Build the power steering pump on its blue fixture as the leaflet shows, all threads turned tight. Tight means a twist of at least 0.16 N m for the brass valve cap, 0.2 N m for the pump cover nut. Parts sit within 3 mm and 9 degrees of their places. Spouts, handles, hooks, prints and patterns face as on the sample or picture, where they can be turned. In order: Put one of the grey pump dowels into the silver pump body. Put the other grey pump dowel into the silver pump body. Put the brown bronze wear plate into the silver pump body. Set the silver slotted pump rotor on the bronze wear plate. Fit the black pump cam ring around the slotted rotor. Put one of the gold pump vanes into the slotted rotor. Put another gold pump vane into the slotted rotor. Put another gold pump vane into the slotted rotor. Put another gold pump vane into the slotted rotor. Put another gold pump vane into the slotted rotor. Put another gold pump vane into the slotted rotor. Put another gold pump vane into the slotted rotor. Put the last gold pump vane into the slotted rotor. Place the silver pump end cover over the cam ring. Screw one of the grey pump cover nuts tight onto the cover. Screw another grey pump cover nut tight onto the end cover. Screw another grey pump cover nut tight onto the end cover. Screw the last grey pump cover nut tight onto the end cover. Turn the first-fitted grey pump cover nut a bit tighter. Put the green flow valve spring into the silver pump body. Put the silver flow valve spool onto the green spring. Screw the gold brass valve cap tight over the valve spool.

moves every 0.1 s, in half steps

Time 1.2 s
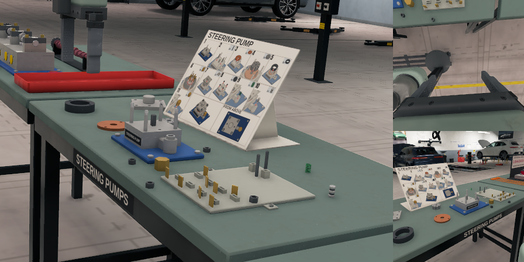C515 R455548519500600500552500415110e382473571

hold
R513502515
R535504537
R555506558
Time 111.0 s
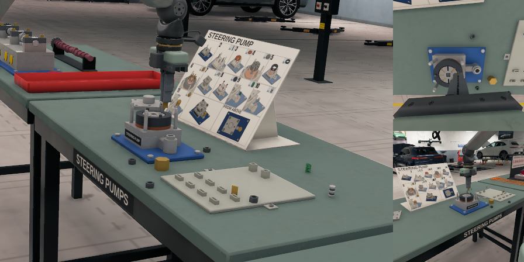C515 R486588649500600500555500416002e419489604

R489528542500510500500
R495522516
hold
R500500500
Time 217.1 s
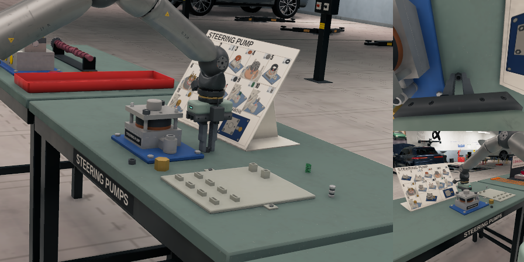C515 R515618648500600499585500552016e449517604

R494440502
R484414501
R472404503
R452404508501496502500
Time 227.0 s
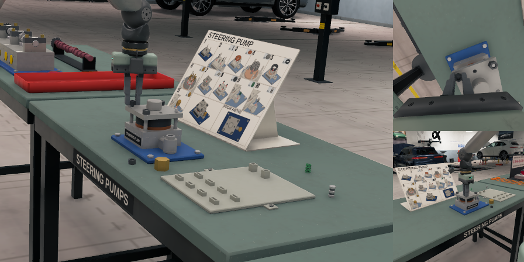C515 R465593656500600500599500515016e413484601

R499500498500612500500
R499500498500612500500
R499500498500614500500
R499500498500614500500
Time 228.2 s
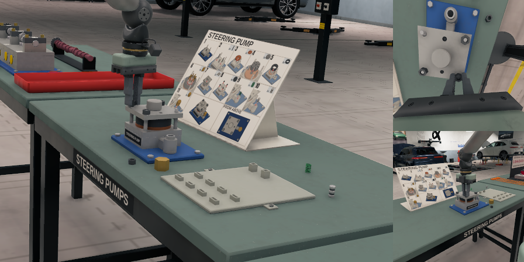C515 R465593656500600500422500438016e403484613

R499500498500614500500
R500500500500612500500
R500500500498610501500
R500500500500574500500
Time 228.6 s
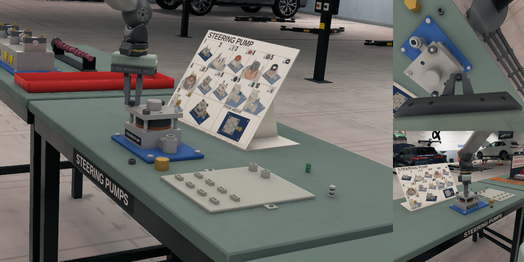C515 R465593656500600500400500509016e400485617

R500498500500528500500
hold
hold
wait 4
R500496500500500500512
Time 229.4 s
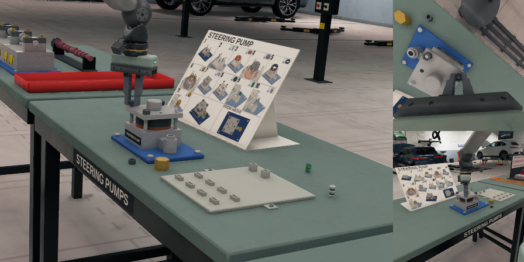C515 R465593656500600500405500531016e399485618

hold
hold
hold
R500502500500482500500
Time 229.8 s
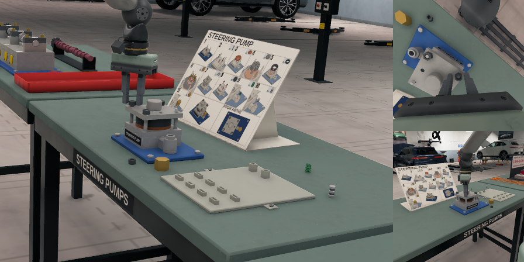C515 R465593656500600500405500531028e399485618

R499502498500436500500
R499500498500402500500
R500500500500390500500
R500500500500388500500
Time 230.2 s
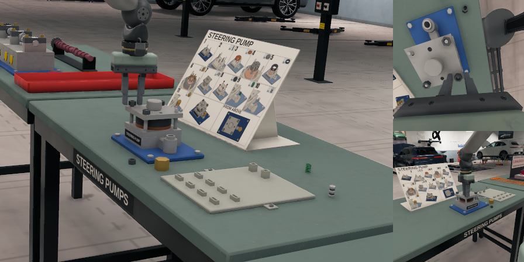C515 R465593656500600500405500467028e402485614

R500500500500388500500
R500500500500388500500
R500500500500386500500
R500500500500386500500
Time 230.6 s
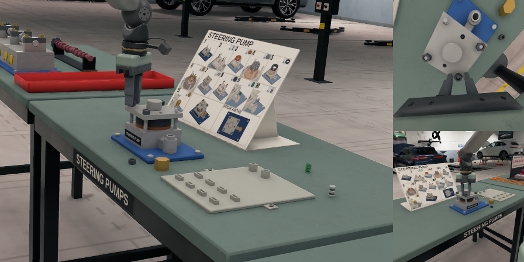C515 R465593656500600500475500403028e405484610

R500500500500388500500
R500500500500388500500
R500500500500388500500
R500500500500388500500
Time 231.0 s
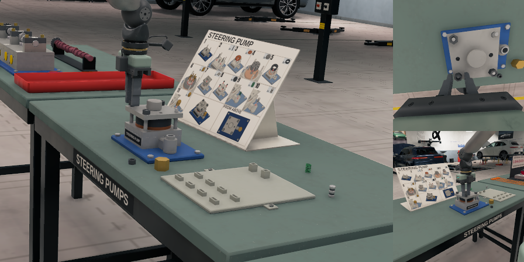C515 R465593656500600500549500413028e408484606

R500500500500388500500
R500500500500388500500
R500500500500388500500
R500500500500388500500
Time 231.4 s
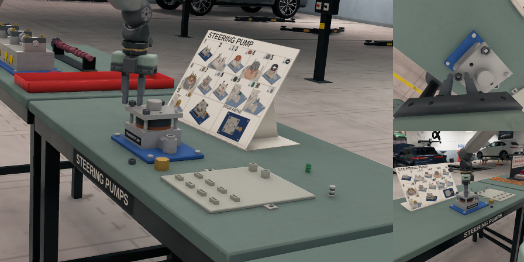C515 R465593656500600500600500492028e412484602

R500500500500386500500
R500500500500388500500
R500500500500388500500
R500500500500388500500
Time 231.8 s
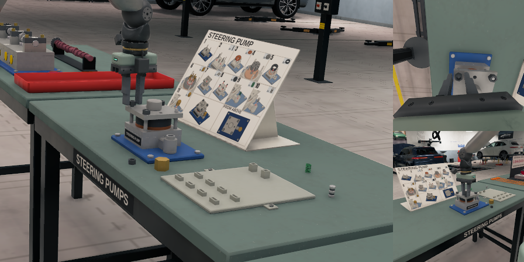C515 R465593656500600500570500571028e416485598

R500500500500388500500
R500500500500388500500
R500500500500388500500
R500500500500404500500
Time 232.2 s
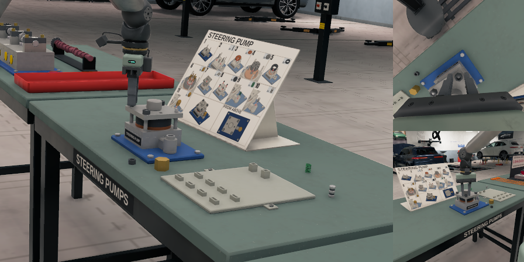C515 R465593656500600500502500600028e420486594

R500500500500450500500
R500500500500486500472
hold
hold
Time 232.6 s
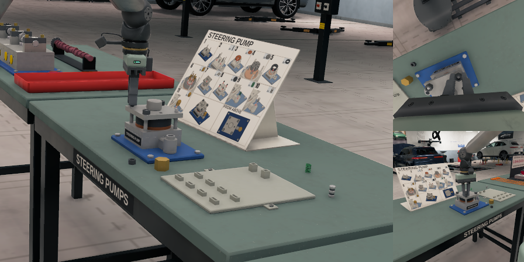C515 R465593656500600500479500598016e421487593

hold
R500500500500520500500
R500500500500564500500
R500502500500598500500
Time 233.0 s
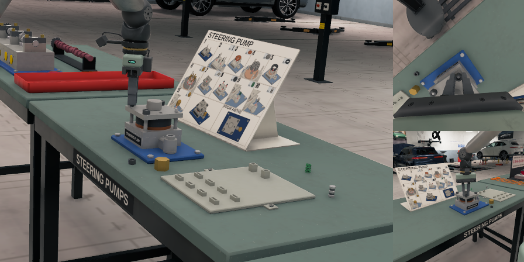C515 R465593656500600500512500599016e420486594

R500502500500610500500
R499502498500614500500
R499502498500614500500
R499502498500612500500
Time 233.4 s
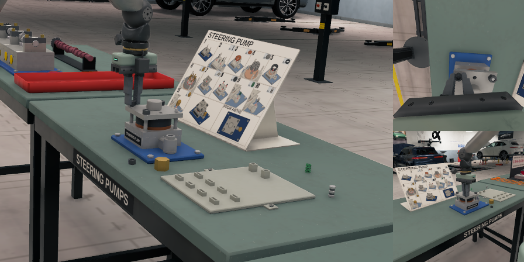C515 R465593656500600500584500555016e416485599

R499502498499612498500
R499502498499612498500
R499502498500612500500
R499502498500614500500
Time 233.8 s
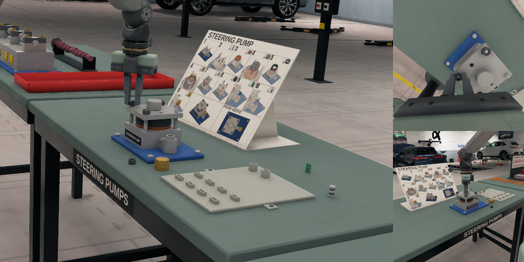C515 R465593656500600500596500472016e412484602

R499502498500614500500
R499502498500612500500
R499502498498612501500
R499502498498612501500
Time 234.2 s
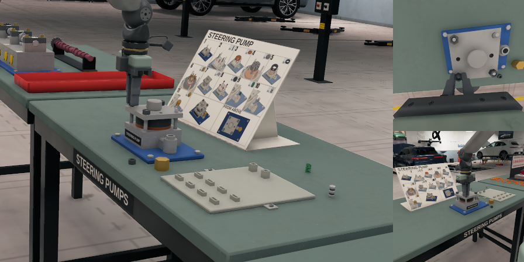C515 R465593656500600500540500408016e409484606

R499502498500612500500
R499502498500612500500
R499502498498612501500
R499502498498614501500
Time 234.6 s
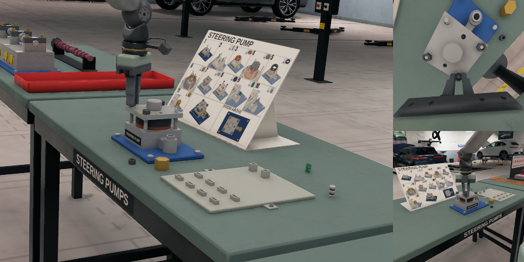C515 R465593656500600500456500410016e405484610

R499502498500614500500
R499502498500612500500
R500502500498612501500
R500502500500612500500
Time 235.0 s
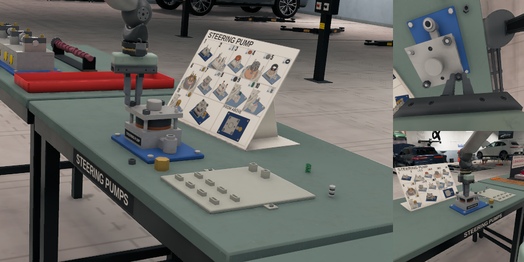C515 R465593656500600500403500476016e402485614

R500502500500612500500
R500500500500596500500
R500500500500550500500
R500500500500514500500
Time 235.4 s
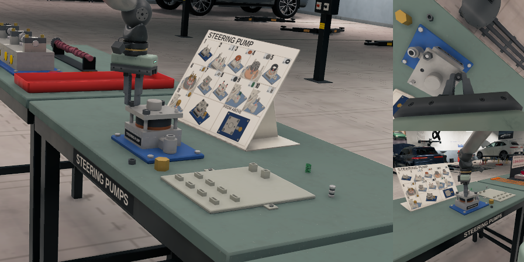C515 R465593656500600500405500531016e399485618

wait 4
R500502500
hold
hold
R500502500500500500512
hold
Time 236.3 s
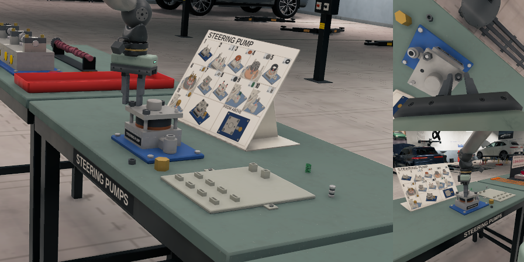C515 R465593656500600500405500531028e399485618

R500502500
hold
R500500500500482500500
R500500500500436500500
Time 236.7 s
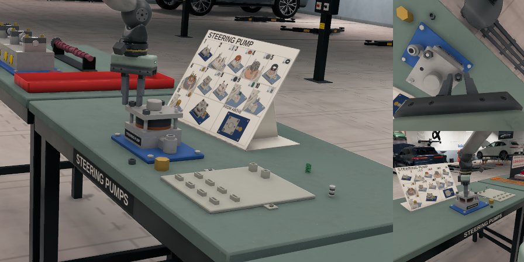C515 R465594656500600500403500526028e399485618

R500500500500400500500
R502500499500390500500
R500500500500388500500
R500500500500388500500
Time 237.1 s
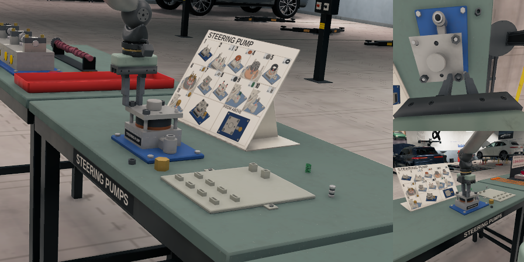C515 R465594656500600500421500438028e403484613

R500500500500388500500
R500500500500386500500
R500500500498386501500
R500498500498388501500
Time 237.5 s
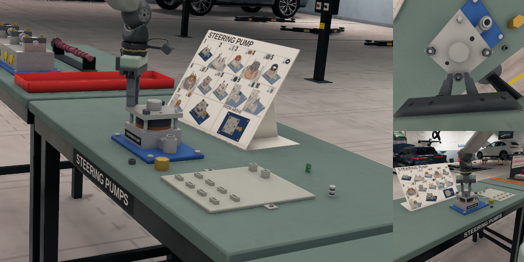C515 R465594656500600500497500400028e406484609

R500500500500388500500
R499500498501388502500
R500500500500388500500
R500500500500386500500
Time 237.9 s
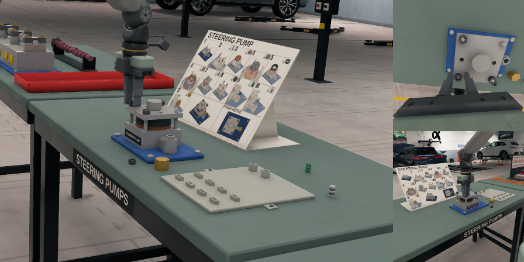C515 R465594656500600500567500426028e409484605

R500500500500388500500
R500500500500388500500
R500500500500388500500
R500500500500388500500
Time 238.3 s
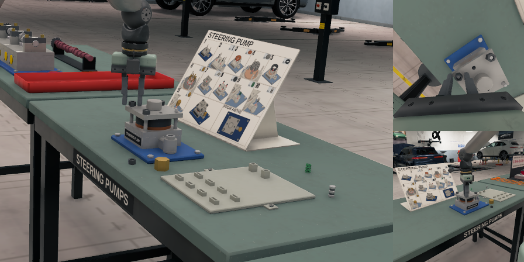C515 R465593656500600500600500503028e413484601

R500500500500388500500
R500500500500388500500
R500502500500386500500
R500502500500386500500
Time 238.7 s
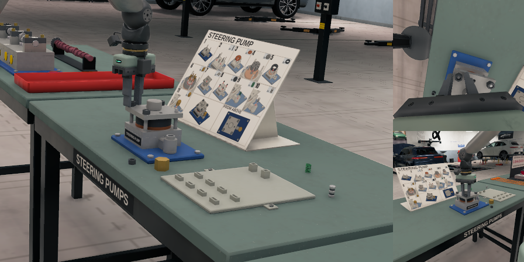C515 R465594656500600500562500579028e417485597

R500500500500388500500
R500500500500388500500
R500500500500406500500
R500500500500450500500
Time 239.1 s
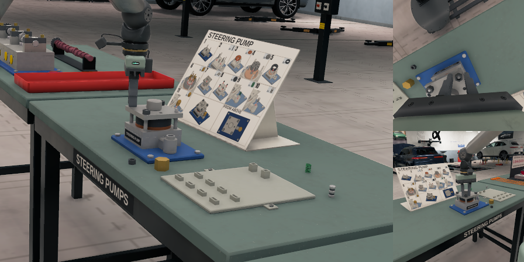C515 R465594656500600500481500598028e421487593

R500500500500486500472
R500500500
hold
hold
R499500498500520500500
